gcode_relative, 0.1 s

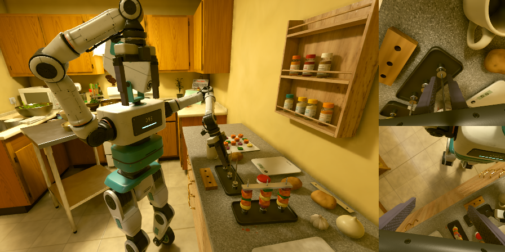R 323 -185 1384, 0 0 -100, 0 100 0, 128. L 494 212 971, 43 -3 -90, 7 100 0, 26. Base. Camera 779 -590 1487, -51 79 -33, 84 54 -2

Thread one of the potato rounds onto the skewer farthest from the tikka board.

G4 P0
